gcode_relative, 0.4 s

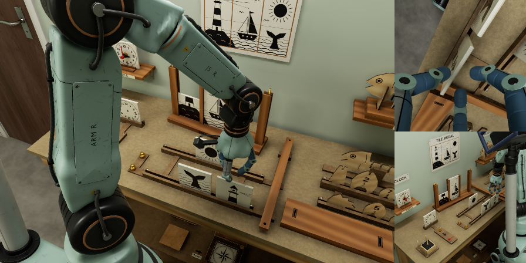R 260 -184 148, 0 0 -100, 100 -1 0, 30, tips 0 -23 147, 20 11 147, -20 12 147. Base. Camera -248 -314 754, 68 31 -66, 40 -91 -1

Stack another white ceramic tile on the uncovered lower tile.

G91 G1 X0.3 Y-10.5 Z-24.3 A0.0 B0.0 C0.5 S29.6
